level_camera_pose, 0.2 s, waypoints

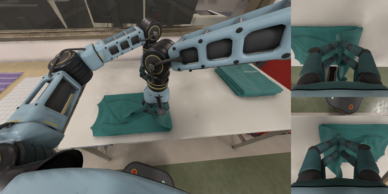R 36 337 215, 0 100 0, -100 0 -9, 0, tips 18 -10 128, 19 6 127, -19 9 128, -19 -9 128. L 18 338 419, 0 100 0, 100 0 9, 1, tips 19 10 128, 19 -7 127, -19 -8 128, -19 9 128. Base. Head 15 50. Camera 510, 0 77 64, 100 0 0
R509584304500600500400500491000t500500500i500500500m500500500r500500500 L504584355500600500600500509001t500500500i500500500m500500500r500500500 B500500500 E500500

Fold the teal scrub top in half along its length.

Rt500526484i500465471m500462469r500539468 L504584355500600500600500509000t500474484i500536471m500538469r500462469 B480552500 E499500
